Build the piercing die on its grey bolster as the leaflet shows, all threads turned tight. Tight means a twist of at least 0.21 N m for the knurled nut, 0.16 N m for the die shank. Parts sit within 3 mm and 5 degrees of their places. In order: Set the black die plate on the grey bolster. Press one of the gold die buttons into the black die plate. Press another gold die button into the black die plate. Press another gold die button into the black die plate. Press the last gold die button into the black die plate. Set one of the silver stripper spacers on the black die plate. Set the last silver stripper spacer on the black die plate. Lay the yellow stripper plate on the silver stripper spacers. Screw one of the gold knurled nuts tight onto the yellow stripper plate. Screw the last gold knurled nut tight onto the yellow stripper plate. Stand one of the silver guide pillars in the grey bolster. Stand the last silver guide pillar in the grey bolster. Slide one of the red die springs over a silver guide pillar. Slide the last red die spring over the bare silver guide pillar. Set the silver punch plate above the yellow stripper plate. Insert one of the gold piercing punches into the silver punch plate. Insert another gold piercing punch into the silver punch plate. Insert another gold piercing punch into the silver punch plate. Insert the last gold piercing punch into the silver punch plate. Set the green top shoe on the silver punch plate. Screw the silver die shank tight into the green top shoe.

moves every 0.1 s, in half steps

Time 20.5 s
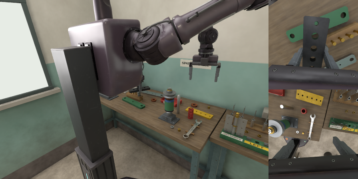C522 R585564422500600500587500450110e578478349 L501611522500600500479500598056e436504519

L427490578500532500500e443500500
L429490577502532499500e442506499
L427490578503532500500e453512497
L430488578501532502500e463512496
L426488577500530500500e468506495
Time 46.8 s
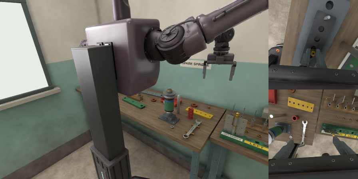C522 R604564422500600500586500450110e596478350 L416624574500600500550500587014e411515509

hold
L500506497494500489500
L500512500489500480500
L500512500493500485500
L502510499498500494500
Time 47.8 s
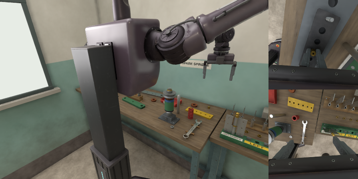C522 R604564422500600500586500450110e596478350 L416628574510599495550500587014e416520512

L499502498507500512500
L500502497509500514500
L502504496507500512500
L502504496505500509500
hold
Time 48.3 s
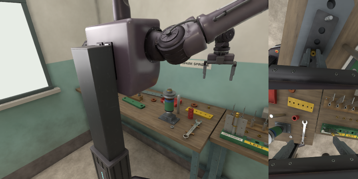C522 R604564422500600500586500450110e596478350 L416629574500600500550500587014e414518510

hold
L500498497500500500500
hold
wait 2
L500498497500500500510
L500498497500500500507
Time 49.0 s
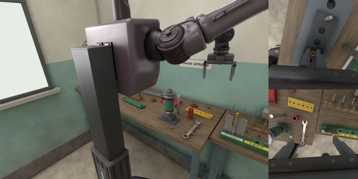C522 R604564422500600500586500450110e596478350 L416629574499600500550500587014e414518510

hold
hold
hold
hold
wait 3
L499494496
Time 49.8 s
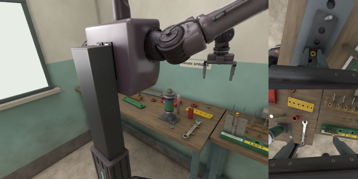C522 R604564422500600500586500450110e596478350 L416629574499600500550500587021e414518510

L499488496
L499482496
L499480496502500499485
L500484497
L502490496
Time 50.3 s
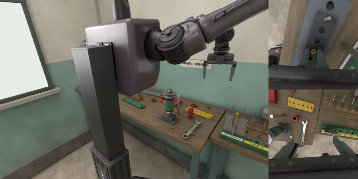C522 R604564422500600500586500450110e596478350 L416626574499600501550499587021e411516509

hold
L500498497
L499500498
L499502498
L500506497
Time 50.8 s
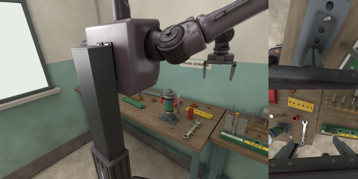C522 R604564422500600500586500450110e596478350 L416626574499600501550500587003e411516509

L502510496
L502514496
L502522496
L500524497
L499526496
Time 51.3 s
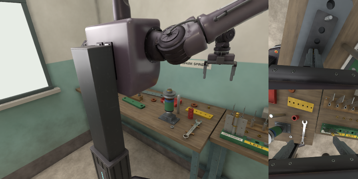C522 R604564422500600500586500450110e596478350 L416628574499600501550499587003e413518510

L499526496
L499524496
L499528496
L500532497
L500534497
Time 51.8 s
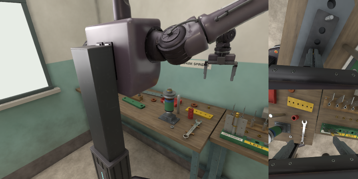C522 R604564421500600500586500450110e596478350 L416629574500600501549499587003e415519511

hold
hold
L500502497
L505468496
L523434494500496500500
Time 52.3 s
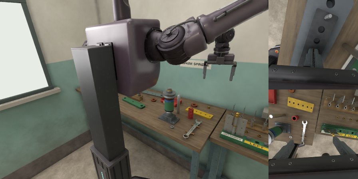C522 R604564423500600499586500450110e596478350 L417627575499600500550500587003e413517510

L551416484500492500530
L582436477502488499500
L602466476500486500500
L610488479498486501500
L611496484500484500500
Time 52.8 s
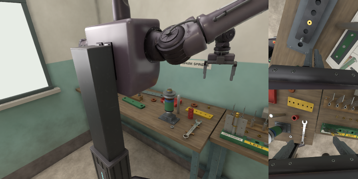C522 R604563421500600500586500450110e596478350 L439614570499600501540500592013e411514509

L607496482500484500500e543496527
L606492478499486498500e549494525
L606488475500486497500
L607490469500484500500
L606492465500484500500
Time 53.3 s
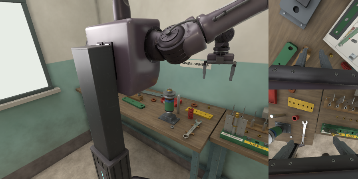C522 R604563422500600500586500450110e596478350 L468613565499600500526500597033e422513515

L605492461500484500500
L598494453500484500500
L597492448500484500500e558498514
L594492441500484500500
L590490436500484500500
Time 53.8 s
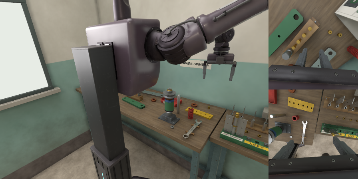C522 R604564422500600500586500450110e596478350 L496611553499600500511500599033e437514519

L584492429500484500500
L581492426502484499500
L577492421499484498500
L574492416499484498500e561504502
L568492413500484500500e561500499
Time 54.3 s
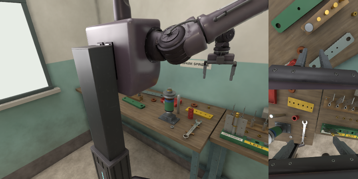C522 R604564422500600500586500450110e596478350 L519609532499600500496500600033e451515521

L565492413500484500500e567492497
L565494413500484500500e572492493
L567492411500484500500e581484488
L564492411500486500500e581486482
L562492415499486498500e579484479
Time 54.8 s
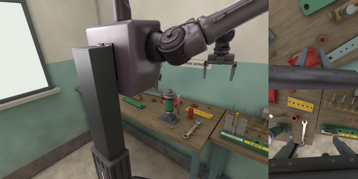C522 R604564422500600500586500450110e596478349 L538607508499600501481499598033e470512518

L551494430499488498500e567482478
L533496449500490500500e555480478
L517496473e533486486
Le510494497
L496500501
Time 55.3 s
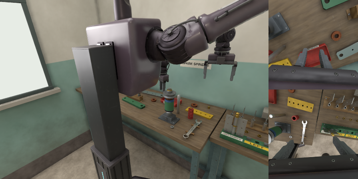C522 R604564422500600500586500450110e596478350 L547607497499600500474500597033e481508514

hold
hold
hold
hold
L496500501
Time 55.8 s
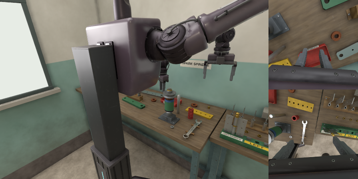C522 R604564422500600500586500450110e596478350 L547607497499600500474500597033e481508514

hold
hold
hold
hold
B501500497
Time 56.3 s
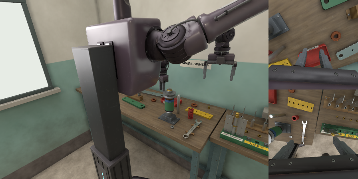C522 R604564422500600500586500450110e596478350 L546607497499600500474500597033e481508515

B504501487
B508502472
B513503457
B517503446
B519504438
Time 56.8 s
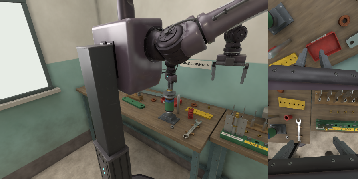C522 R611564409500600500578500438110e593478340 L564607492499600500489500599033e499508518

B520504432
B522504429
B522504429
B520504433
B518503439
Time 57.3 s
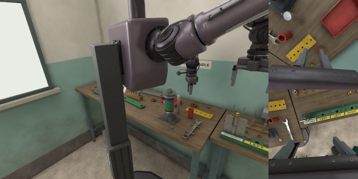C522 R618564383500600500559500419110e582478321 L594607475499600500515500599033e538508517

B515502449
B511502461
B507502475
B503501489
hold
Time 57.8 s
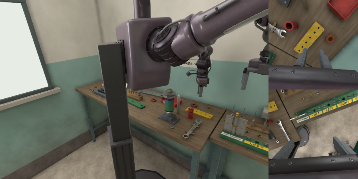C522 R618564371500600500550500413110e575478312 L605607466499600501525500597033e557508513

hold
hold
hold
hold
L525516508
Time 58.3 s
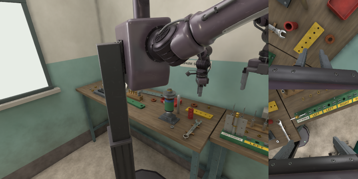C522 R618564372500600500550500414110e575478313 L605607466499600500525500597033e556508513

L550534516
L569548521
L580556525
L580562525500502497500
L570566522
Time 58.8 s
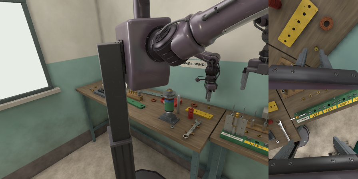C522 R618564372500600500550500414110e575478313 L626623472499600500526500597033e564517500

L543562514
L517552504
L500530503
L497508503
hold
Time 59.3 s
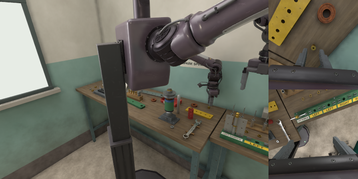C522 R618564372500600500550500414110e575478313 L630632473500600501526499597033e567526490

hold
hold
hold
L493500501
hold
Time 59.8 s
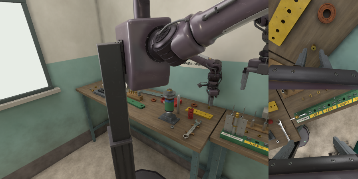C522 R618564372500600500550500414110e575478313 L630632473500600501526499597033e566526490

hold
hold
hold
L494514502
L493528504497500500500
L493530504
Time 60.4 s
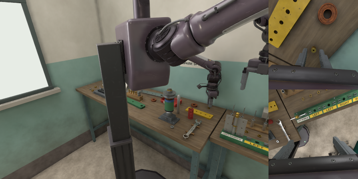C522 R618564372500600500550500414110e575478313 L630636474500600500526500597033e566528489

L494522502
L494512502
hold
L496498501
L494498499500500500467
hold
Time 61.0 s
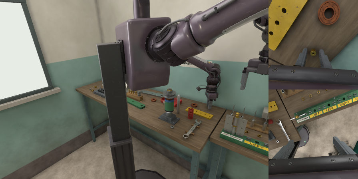C522 R618564372500600500550500414110e575478313 L629639474500600499526501597033e566531488

hold
hold
hold
hold
hold
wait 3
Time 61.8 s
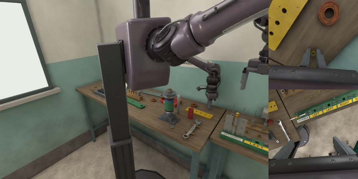C522 R618564372500600500550500414110e575478313 L629639474500600499526501597015e566531488

L493472504e503476510
L485446507
L462440520500506500500
L433452532500512500500
L417460540500514500500
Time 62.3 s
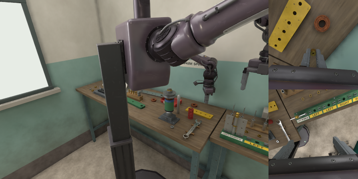C522 R618564371500600500550500414110e575478313 L622628477500600500530500595015e562520503

L412468541498516501500
L412474541498516501500
L414476540500516500500e447468564
L414474540500516500500
L412472538501516502500
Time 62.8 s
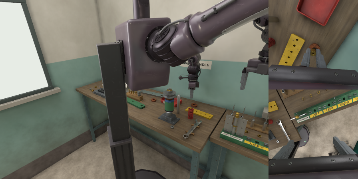C522 R618564372500600500550500414110e575478313 L601621487501600500543500590015e546511525

L414474540501514502500
L418476539500514500500
L433480532498512501500
L451486522500508503500
L475492510501504502500
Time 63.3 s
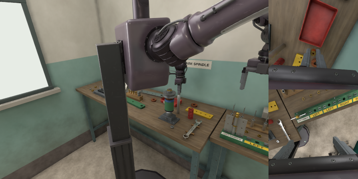C522 R618564372500600500550500414110e575478313 L579615498500600499554500584015e528507536

hold
hold
hold
hold
hold
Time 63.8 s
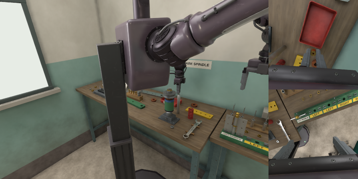C522 R618564372500600500550500414110e575478313 L579614498500600500555500584015e527507536

B499502503
B496508512
B493517524
B489527536
B485535547
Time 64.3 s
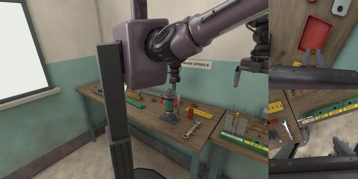C522 R616564384499600501556501417110e577478324 L569614508499600501549500587015e514507544

B482541557
L493500504499500498500 B479546565
B477550570
B475552573
B475553575
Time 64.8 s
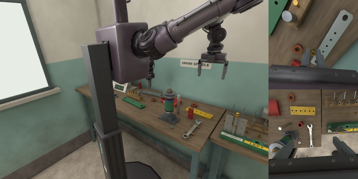C522 R598564437500600500575500434110e576478367 L521615544500600500526500597015e460507565

B475552575
B476551573
L499498498 B478548568
B481543560
B483536551
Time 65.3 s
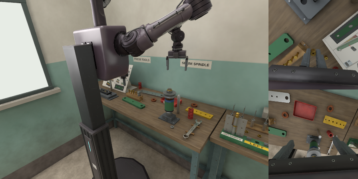C522 R565563486500600499590500456110e563478412 L463615569501600499500501600015e399507572

B487529541
B491521530
B495512518
hold
hold
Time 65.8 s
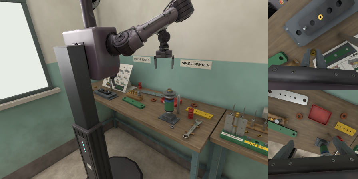C522 R551563500500600500594500465110e556478427 L441614573501600500490500599015e377507570

hold
hold
hold
L471494496500502500500
L447490489500506500500e449508485
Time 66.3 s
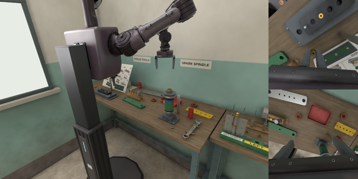C522 R552564500500600500594500465110e556478427 L440614572500600500490500600015e376507569

L429490483500510500500e424514474
L421498482500510500500
L430524485500508500500
Re501502507 L447548489500506500500e466526481
L471554493500504500500e489526493
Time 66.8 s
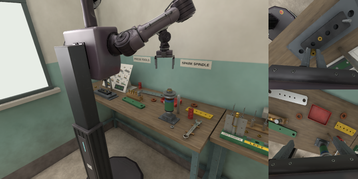C522 R551564499500600500594500465110e556478427 L422618568500600500498500600015e358512562

L490544498
L499522498
hold
hold
hold
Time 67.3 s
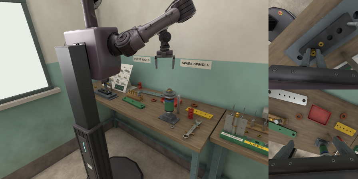C522 R552564500500600500594500465110e556478427 L421624568500600500499500600015e358514562

hold
L502500499
L504498499
L504498499
hold
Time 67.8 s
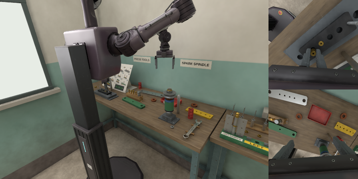C522 R551564500500600500594500465110e556478427 L421624568500600500499500600015e359514562

hold
L500504497501500489500
L503508497501500479500
L500510497500500482500
L499512498
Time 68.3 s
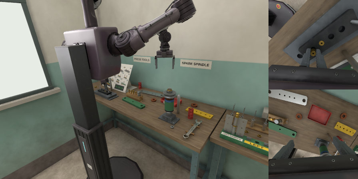C522 R551564500500600500594500465110e556478427 L422626568511599500499500600015e353515558

L502512499
L502508499
L497504497
L493502498
L493504498501500507500
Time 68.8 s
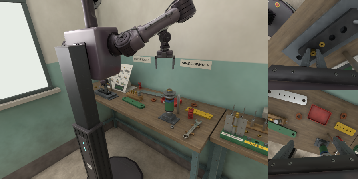C522 R552564500500600500594500465110e556478427 L422628568512599500499500600015e353515558

L496504498500500513500
L500504497500500516500
L502506499500500516500
L502506499500500510500
hold
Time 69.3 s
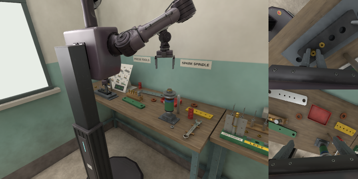C522 R552564500500600500594500465110e556478427 L421629568499600500499500600015e361516564

hold
L499500498500500500500
hold
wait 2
L499498498
hold
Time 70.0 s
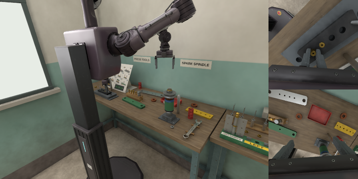C522 R551564500500600500594500465110e556478427 L421629568499600500499500600015e361516564

hold
hold
L499498498500500500510
L499498498500500500507
hold
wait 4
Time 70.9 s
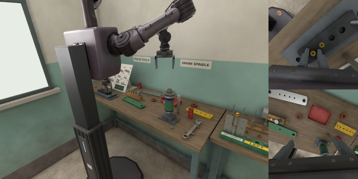C522 R551564500500600500594500465110e556478427 L421629568499600500499500600022e361516564

L500496497
L500492497
L500486497
L500482497500500500485
L500484497
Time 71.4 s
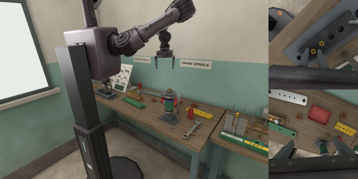C522 R551564500500600500594500465110e556478427 L422626568499600500499500600022e360515563

L499490498
hold
hold
L502502499
hold
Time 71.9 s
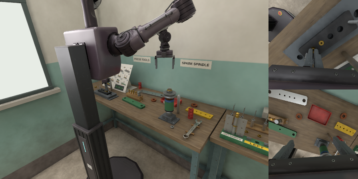C522 R551564500500600500594500465110e556478427 L422625568499600500499500600003e360515563

L499506498
L499512498
L497516497
L497520497
L497528497
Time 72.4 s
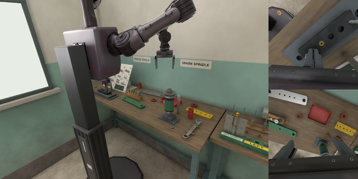C522 R551564499500600500594500465110e556478427 L422627568499600501499499600003e361515563

L497532497499500498500
R500500503 L497534497
L497536497
L497536497
L497534497
